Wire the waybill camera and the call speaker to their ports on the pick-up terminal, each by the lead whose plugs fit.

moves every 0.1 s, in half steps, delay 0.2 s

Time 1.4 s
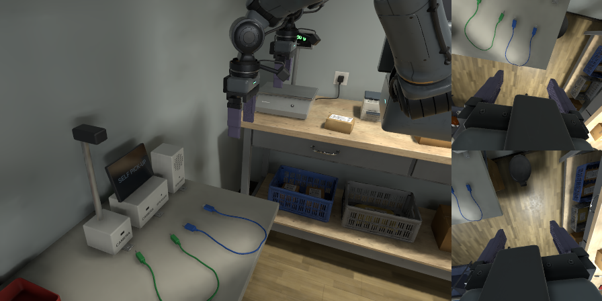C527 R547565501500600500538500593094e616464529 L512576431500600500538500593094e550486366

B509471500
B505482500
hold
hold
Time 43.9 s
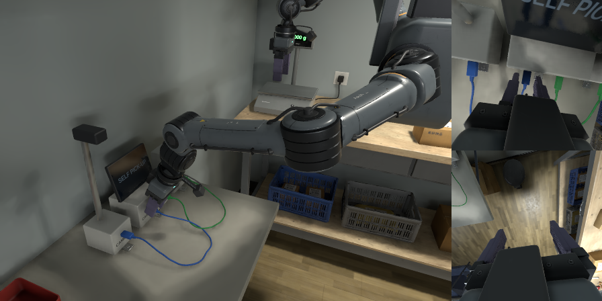C527 R549565518500600500538500593094e618464550 L453638425462591516538500593033e538556373

L518448491500500500540
L533436486500500500540
L547434478500500500540
L555438477500500500533
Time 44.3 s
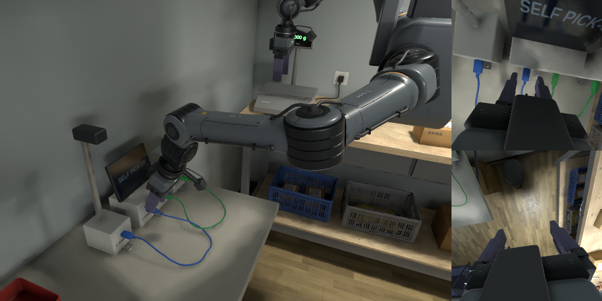C527 R549565518500600500538500593094e618464549 L454631424462591516538500593047e540553371

L558444478
L555450479
L545460482
L531472487
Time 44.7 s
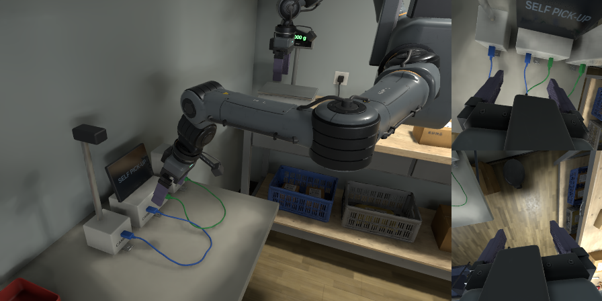C527 R549566518500600500538500593094e618464550 L466617420461591516537500593094e548548361

L517484494
L506494499
hold
L500500500
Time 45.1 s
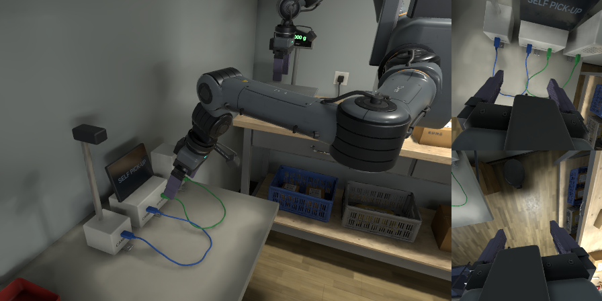C527 R549566518500600500538500593094e618464550 L473610416461591516537500593094e554545356

hold
hold
hold
hold
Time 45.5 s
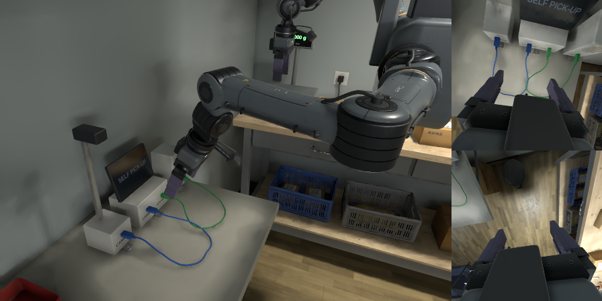C527 R549565518500600500538500593094e618464549 L473610416462591516537500593094e554545356

hold
hold
hold
hold
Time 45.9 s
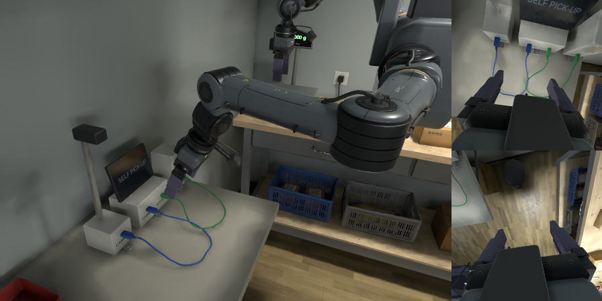C527 R549565518500600500538500593094e618464549 L473610416462591516537500593094e554545356

done
